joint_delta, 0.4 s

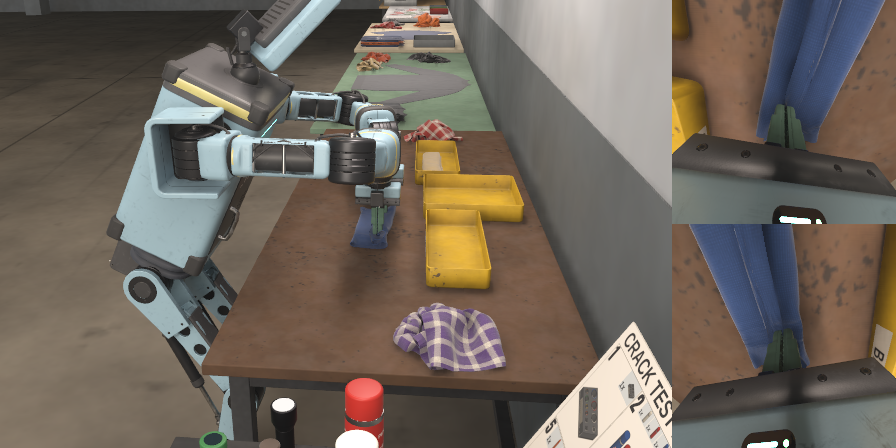R joints 117 10 -102 99 -90 78 -1, 427 21 29, -1 1 -100, 100 -1 -1, 2. L joints 103 45 -86 118 79 -90 -17, 431 179 29, 0 0 -100, -100 1 0, 2. Torso joints 416. Base. Camera 537 -1640 701, -12 92 -37, 99 12 -1

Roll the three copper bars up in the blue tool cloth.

R503499503496502503497498 L503499503498503497499498 B500500500
